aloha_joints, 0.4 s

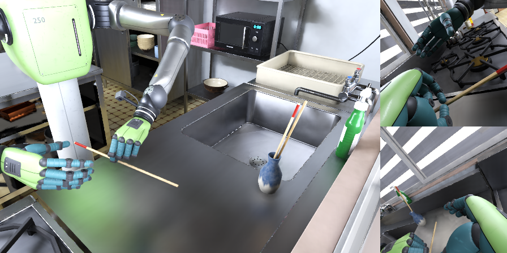R joints 22 22 6 94 80 -67 27, 599 -201 1044, 3 96 -29, 100 -3 1, 96, tips 15 -12 123, 21 106 124, 4 106 125, -13 107 122, -28 104 102. L joints 87 23 -114 85 -20 6 117, 572 -90 943, 4 -45 -89, -45 79 -42, 0, tips 18 -37 106, 19 -54 108, 7 -45 65, -10 -42 57, -21 -41 52. Camera 1131 -377 1418, -60 61 -51, 71 70 1
[1.519, 0.394, -1.998, 1.485, -0.345, 0.110, 2.042, 0.00, 0.018, -0.037, 0.106, 0.019, -0.054, 0.108, 0.007, -0.045, 0.065, -0.010, -0.042, 0.057, -0.021, -0.041, 0.052, 0.384, 0.386, 0.102, 1.638, 1.403, -1.163, 0.480, 1.00, 0.015, -0.012, 0.123, 0.021, 0.106, 0.124, 0.004, 0.106, 0.125, -0.013, 0.107, 0.122, -0.028, 0.104, 0.102]

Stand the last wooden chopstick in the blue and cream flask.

[1.386, 0.581, -1.788, 1.585, -0.297, -0.013, 2.030, 0.00, 0.018, -0.041, 0.105, 0.020, -0.050, 0.106, 0.007, -0.045, 0.065, -0.010, -0.042, 0.057, -0.021, -0.041, 0.053, 0.384, 0.386, 0.102, 1.639, 1.402, -1.163, 0.480, 1.00, 0.015, -0.012, 0.123, 0.021, 0.106, 0.124, 0.004, 0.106, 0.125, -0.013, 0.107, 0.122, -0.028, 0.104, 0.102]
